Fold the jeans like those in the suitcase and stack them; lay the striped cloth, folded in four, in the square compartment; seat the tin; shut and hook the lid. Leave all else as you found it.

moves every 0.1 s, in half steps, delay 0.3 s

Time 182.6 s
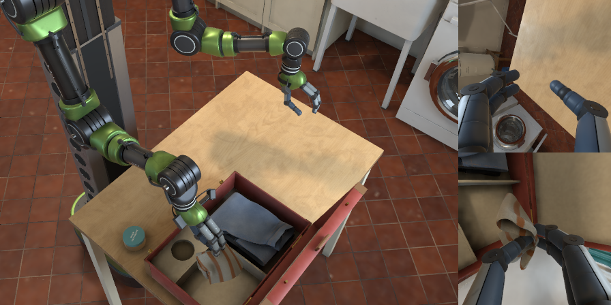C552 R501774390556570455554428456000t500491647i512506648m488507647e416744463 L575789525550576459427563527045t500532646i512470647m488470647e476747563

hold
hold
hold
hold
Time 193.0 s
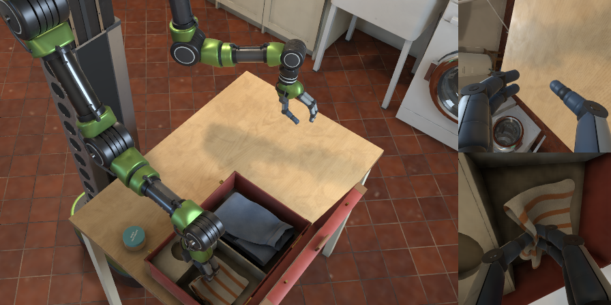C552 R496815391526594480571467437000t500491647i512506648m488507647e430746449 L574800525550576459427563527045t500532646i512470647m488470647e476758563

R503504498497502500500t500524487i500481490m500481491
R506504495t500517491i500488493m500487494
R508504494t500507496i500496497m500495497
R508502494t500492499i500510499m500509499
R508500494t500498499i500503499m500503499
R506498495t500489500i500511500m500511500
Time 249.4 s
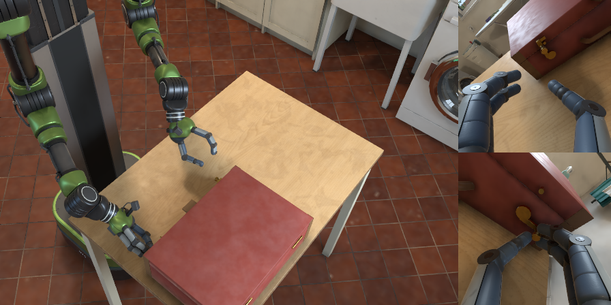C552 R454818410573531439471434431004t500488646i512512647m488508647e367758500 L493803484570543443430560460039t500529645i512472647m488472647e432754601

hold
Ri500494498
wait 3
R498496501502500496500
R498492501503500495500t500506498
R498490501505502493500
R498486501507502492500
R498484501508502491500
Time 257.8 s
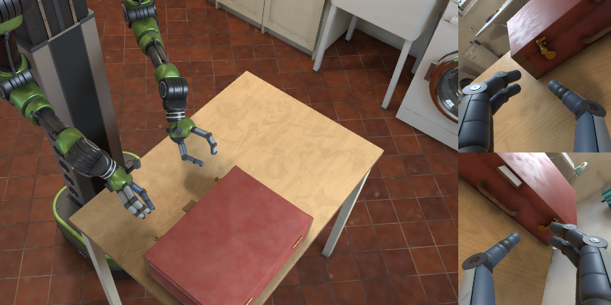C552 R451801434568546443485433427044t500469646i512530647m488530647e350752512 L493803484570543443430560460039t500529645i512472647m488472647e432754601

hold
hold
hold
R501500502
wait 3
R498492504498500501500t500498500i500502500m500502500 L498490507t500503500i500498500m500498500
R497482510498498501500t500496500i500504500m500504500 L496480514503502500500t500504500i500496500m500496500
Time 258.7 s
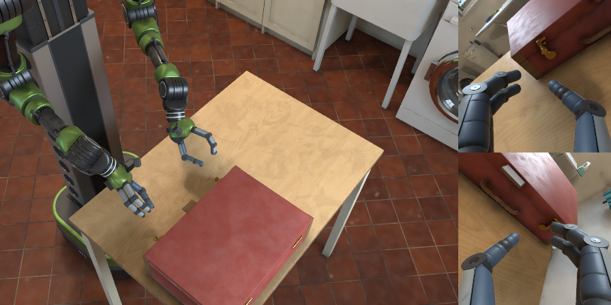C552 R451801435568548444487433427045t500469646i512531647m488531647e349752512 L493803484570543443430560460039t500529645i512472647m488472647e432754601

R494474515497498502500t500496500 L495472522504502499500t500505500i500495500m500495500
R494470518496498501500t500497500i500503500m500503500 L494468525506502498500
R492468519496498501500t500496500i500504500m500504500 L494466528506502495500t500505500i500495500m500495500
R493464521497498502500 L494460531506502495500
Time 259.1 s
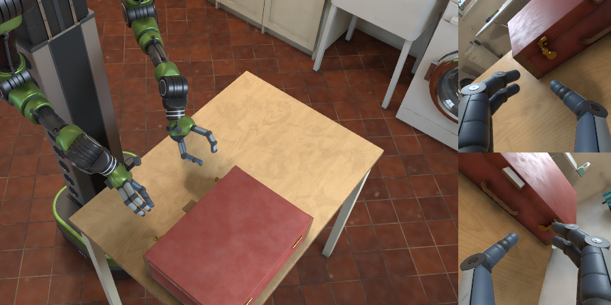C552 R451799435568548444488432427050t500466646i512533647m488533647e348752512 L493802485569543442430560461045t500532645i512470647m488470647e431754602

R492460522495496504500t500494500i500506500m500506500 L493458533506504495500t500506500i500493500m500493500
R492458522495496504500t500496500i500504500m500504500 L492456535508504497500t500504500i500496500m500496500
R492458522495496504500t500494500i500506500m500506500 L493456533508504497500t500507500i500493500m500493500
R493460523t500496500i500504500m500504500 L492458532508504497500t500504500i500496500m500496500
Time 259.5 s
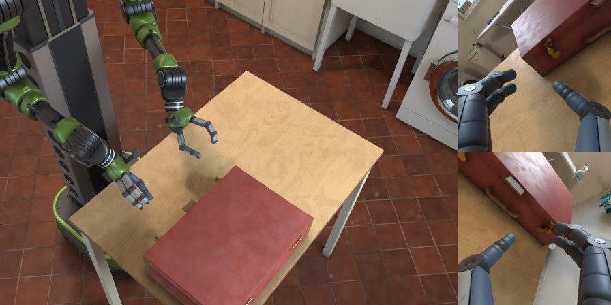C552 R450794439568547444489431429058t500462646i512537647m488537647e345751513 L492796490569544443431563464055t500537645i512465647m488465647e429752605

R492464522497498502500t500495500i500506500m500506500 L494460531506504495500t500506500i500493500m500493500
R493466521497498502500i500504500 L494464528506502495500i500496500m500496500
R494468518494498502500t500495500i500505500m500505500 L496466527505502496500t500505500i500494500m500494500
R494472515 L496470524506502498500t500504500
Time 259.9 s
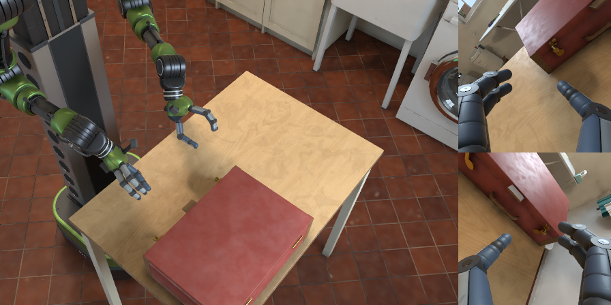C552 R449788442568547444492429430070t500456646i512543647m488543647e342749513 L490789495569545443431565468067t500543645i512458647m488458647e426750609

R496482511498498501500t500498500 L497478515
Li500499500m500499500
L500496503
hold
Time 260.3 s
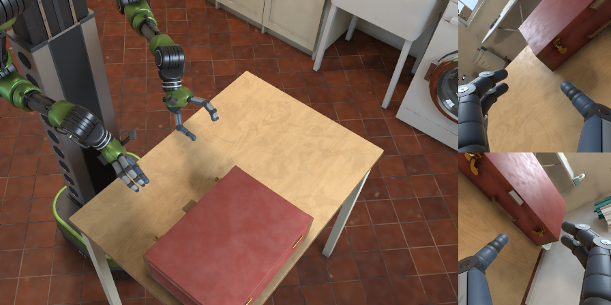C552 R448783445568547444494427432079t500451646i512548647m488548647e338748513 L490784499569546443432567471079t500548646i512452647m488452647e424748612

hold
hold
hold
hold
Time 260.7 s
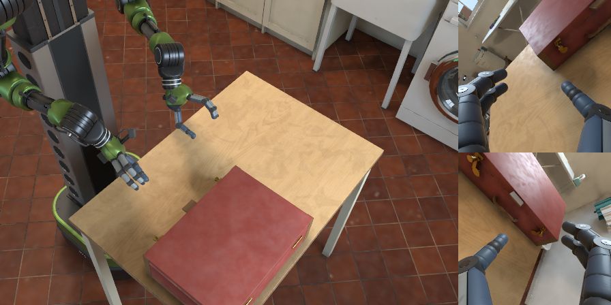C552 R448782445568547444494427432080t500451646i512548647m488548647e338748513 L490783500569546444432568472080t500549646i512452647m488452647e424748613

hold
hold
hold
hold
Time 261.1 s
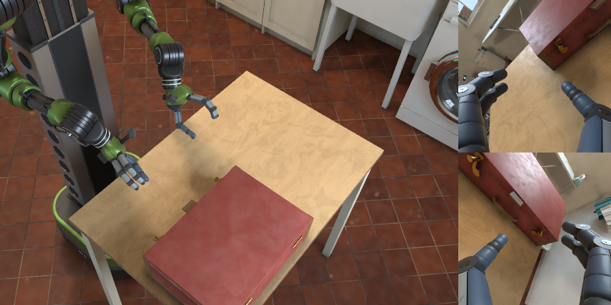C552 R448782445568547444494427432080t500451646i512548647m488548647e338748513 L490783500569546444432568472080t500549646i512452647m488452647e424748613

hold
hold
hold
hold
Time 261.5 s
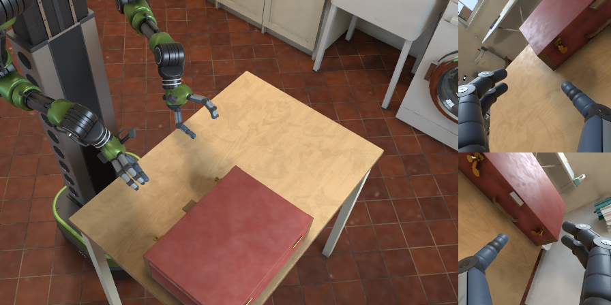C552 R448782445568547444494427432080t500451646i512548647m488548647e338748513 L490783500569546444432568472080t500549646i512452647m488452647e424748613

done
